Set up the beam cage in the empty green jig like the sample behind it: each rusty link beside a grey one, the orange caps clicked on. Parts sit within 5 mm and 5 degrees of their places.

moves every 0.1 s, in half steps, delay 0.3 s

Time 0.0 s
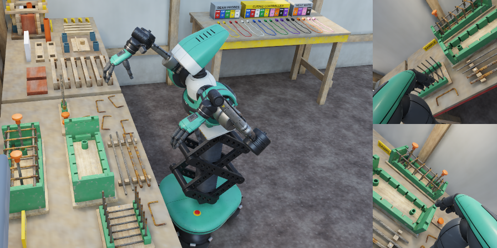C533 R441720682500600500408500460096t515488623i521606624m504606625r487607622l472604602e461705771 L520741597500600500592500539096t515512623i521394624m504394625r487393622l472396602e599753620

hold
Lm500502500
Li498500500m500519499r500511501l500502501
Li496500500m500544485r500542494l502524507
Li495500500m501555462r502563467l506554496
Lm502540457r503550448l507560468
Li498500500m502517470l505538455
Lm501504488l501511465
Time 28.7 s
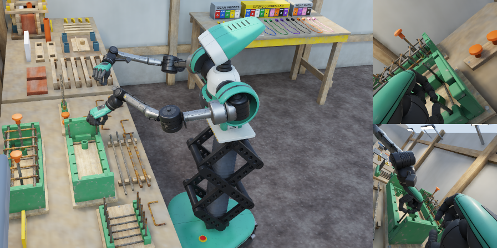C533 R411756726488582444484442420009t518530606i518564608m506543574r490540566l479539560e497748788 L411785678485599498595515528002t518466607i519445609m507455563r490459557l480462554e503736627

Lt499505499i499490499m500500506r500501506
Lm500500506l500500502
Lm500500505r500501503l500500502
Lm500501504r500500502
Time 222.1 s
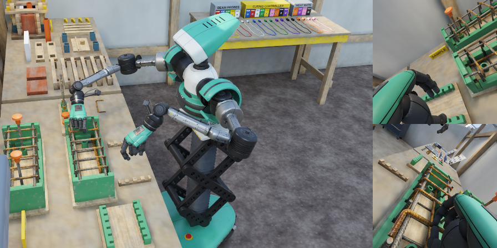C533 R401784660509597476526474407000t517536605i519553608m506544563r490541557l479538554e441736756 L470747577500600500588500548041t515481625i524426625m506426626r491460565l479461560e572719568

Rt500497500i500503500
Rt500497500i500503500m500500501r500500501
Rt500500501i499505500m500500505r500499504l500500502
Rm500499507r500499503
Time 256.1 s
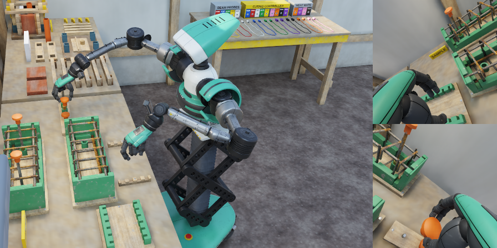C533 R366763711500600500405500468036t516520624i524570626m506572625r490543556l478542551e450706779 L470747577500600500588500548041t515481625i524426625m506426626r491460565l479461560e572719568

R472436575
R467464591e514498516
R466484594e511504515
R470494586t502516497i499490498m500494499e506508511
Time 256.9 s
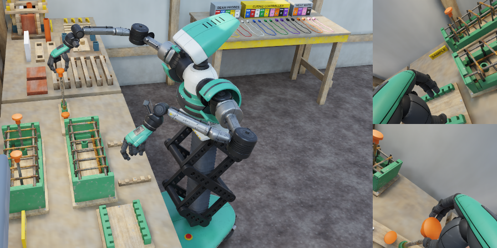C533 R356740735500600500405500468037t516519624i524570626m507572625r490543556l478542551e453704783 L470747577500600500588500548041t515481625i524426625m506426626r491460565l479461560e572719568

Ri499491498
R500500500
hold
R503508497
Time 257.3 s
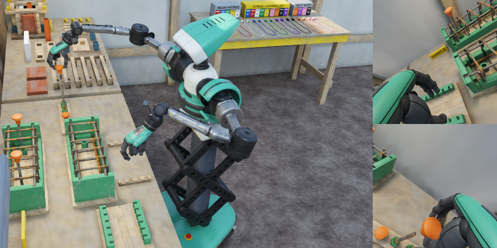C533 R354740742500600500405500468036t516520624i523571626m506572625r490543556l478542551e453704783 L470747577500600500588500548041t515481625i524426625m506426626r491460565l479461560e572719568

R510522492
R512532492
R508534493
R505530496
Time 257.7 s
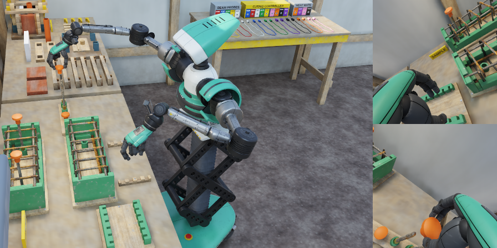C533 R354740742500600500405500468037t516519625i524570626m506572625r490543556l478542551e453705783 L470747577500600500588500548041t515481625i524426625m506426626r491460565l479461560e572719568

R502524499
R500518500
R500514500
R500510500
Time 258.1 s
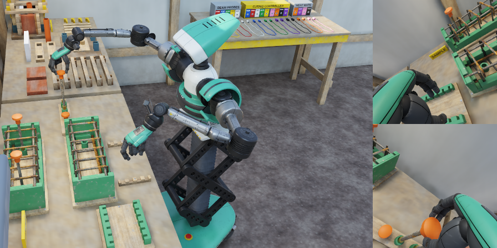C533 R356748740500600500405500468037t516519625i524570626m506572625r490543556l478542551e454707785 L470747577500600500588500548041t515481625i524426625m506426626r491460565l479461560e572719568

hold
hold
Rt500514497
hold
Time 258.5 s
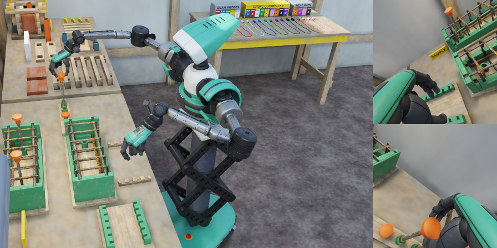C533 R356750740500600500405500468037t516519625i524570626m506572625r490543556l478542551e454708785 L470747577500600500588500548041t515481625i524426625m506426626r491460565l479461560e572719568

R503506501t501524494i498486496m500490497r500499501l501500501
R503520501t504537487i497480494m499484494
R500530500t504539485i497479493m499483493
R500530500t505541485i497477493m499481493r500500499
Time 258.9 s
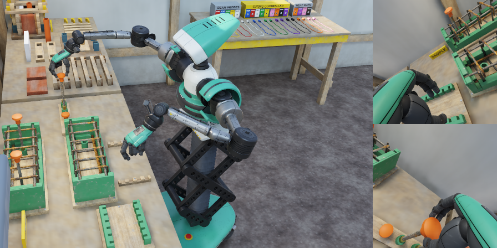C533 R356750740500600500405500468036t515519624i524570626m506572625r490543556l478542551e454708785 L470747577500600500588500548041t515481625i524426625m506426626r491460565l479461560e572719568

R500524500l500500499
R502522499t505542483i498475492m500480492r500501499
R501526502t506547479i497473490m500477491
R499528503t506551475i496470489m500475490
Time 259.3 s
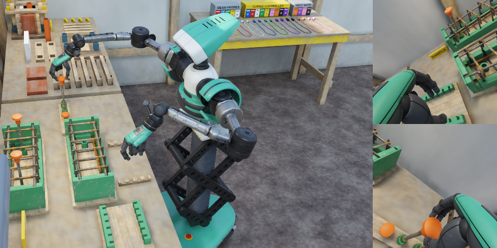C533 R356755740500600500405500468035t515521624i523570626m506571625r490543556l479542552e454710786 L470747577500600500588500548041t515481625i524426625m506426626r491460565l479461560e572719568

R497532503t506553473i496469488m499474489
R499534503i498470488m499473488
R499536504
R499536504i489475490
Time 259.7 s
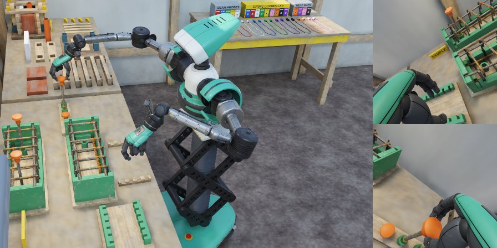C533 R356756740499600499405499468034t515521624i522570626m506571625r490543556l478542551e454710786 L470747577500600500588500548041t515481625i524426625m506426626r491460565l479461560e572719568

R497538505
hold
hold
hold
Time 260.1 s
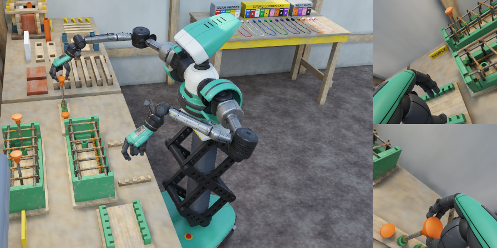C533 R356756740499600499405498468032t510523624i528567625m509573625r490543556l478542551e454710786 L471747577500600500588500548041t515481625i524426625m506426626r491460565l479461560e572719568

hold
Rt513551473i495473489l502496504
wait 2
R498538507
hold
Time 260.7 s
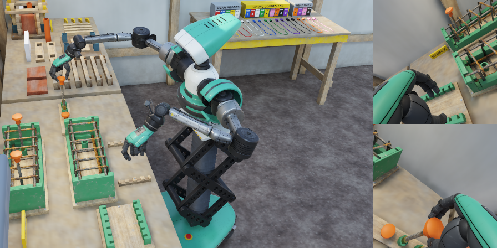C533 R356756739499600499405498468032t508523623i525567625m508573625r490543556l479541551e454710786 L471747577500600500588500548041t515481625i524426625m506426626r491460565l479461560e572719568

hold
hold
hold
hold
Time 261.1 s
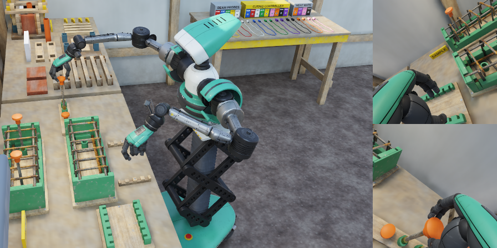C533 R356756739498600499405498468032t507523623i527566625m509573625r490543556l480538554e454710786 L471747577500600500588500548041t515481625i524426625m506426626r491460565l479461560e572719568

R495502504
R496496508
R496478506
R501454502
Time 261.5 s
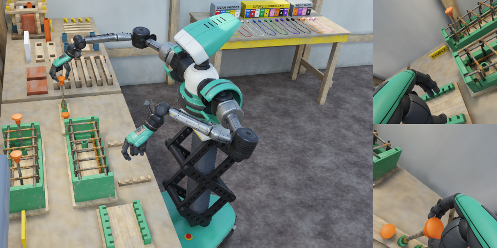C533 R356756739498600499405498468032t507523623i527566625m509573625r490543556l480538554e454710786 L471747577500600500588500548041t515481625i524426625m506426626r491460565l479461560e572719568

R503432497501498502500
R504426494501496502500
R508428485500492500500
R515434468501490497500
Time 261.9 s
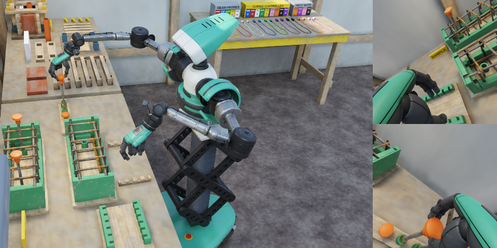C533 R355752740500600500405500468032t506523623i527566625m509573625r490543556l480538554e454709786 L469747578500600500588500548041t515481625i524426625m506426626r491460565l479461560e572719568

R528444440502488499500e498474488
R540452417500488500500e498474488
R547454408500486500500e495478485
R550452405500486500500e494476481
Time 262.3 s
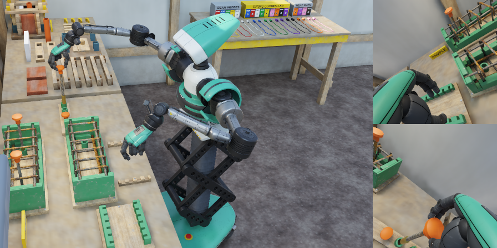C533 R357738737500600500407500464032t505523623i527566625m509574625r490543556l480538554e453706783 L470747577500600500588500548041t515481625i524426625m506426626r491460565l479461560e572719568

R549456406499486498500
R546458404499486498500
R547466402499486498500
R549472399500486500500e488474464
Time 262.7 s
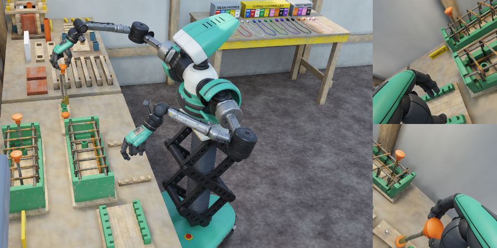C533 R368727716500600501411500454031t505523623i527566625m509574625r490543556l480538554e452699779 L470747577500600500588500548041t515481625i524426625m506426626r491460565l479461560e572719568

R548480397500486500500e489472460
R545486396500486500500
R545496394499486498500
R543500395497486499500
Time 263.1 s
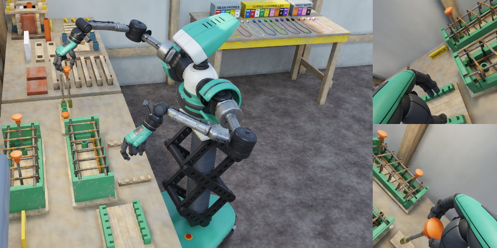C533 R377721699501600501416501446031t505523623i527566625m509574625r490543556l480538554e450696773 L470747577500600500588500548041t515481625i524426625m506426626r491460565l479461560e572719568

R543500395498486501500e487482443
R545500396500488500500e490480438
R545498396500488500500e490484434
R545500396500486500500e491490429
